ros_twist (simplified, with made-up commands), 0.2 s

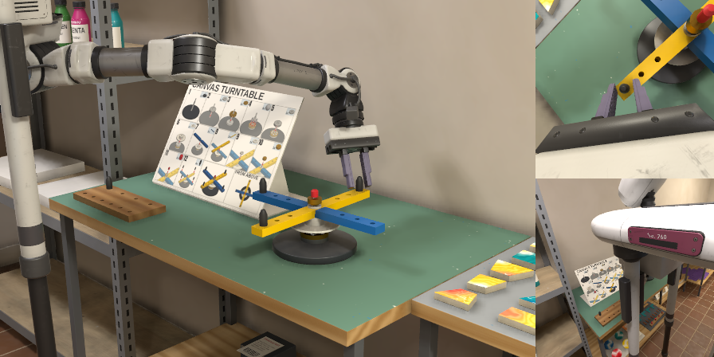R 718 -494 111, -23 -44 -87, -88 48 -1, 29. Base. Camera -508 -1526 603, 65 70 -29, 73 -68 -2

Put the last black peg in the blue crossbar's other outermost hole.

twist: {linear: {x: -0.002, y: 0.011, z: 0.180}, angular: {x: 0.00, y: 0.00, z: 0.00}}
gripper: {position: 0.029}
cmd_vel: {linear: {x: 0.000, y: 0.000}, angular: {z: 0.00}}
